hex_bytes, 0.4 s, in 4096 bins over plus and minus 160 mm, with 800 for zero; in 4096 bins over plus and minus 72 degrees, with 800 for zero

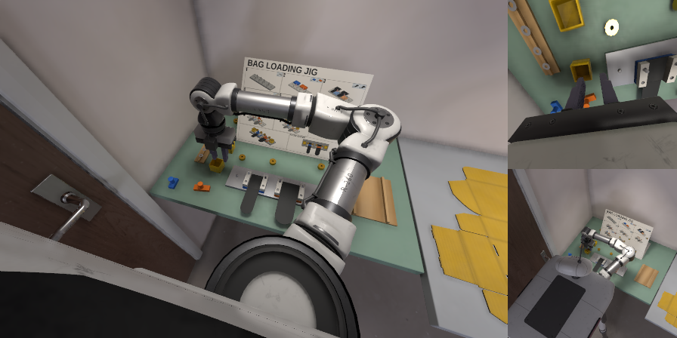R -113 479 403, -1 100 -1, 96 0 -27, 28. Base. Camera 1376, 0 81 59, 100 0 0

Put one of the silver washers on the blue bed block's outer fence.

92442F8178047FF7EBBF3800800800
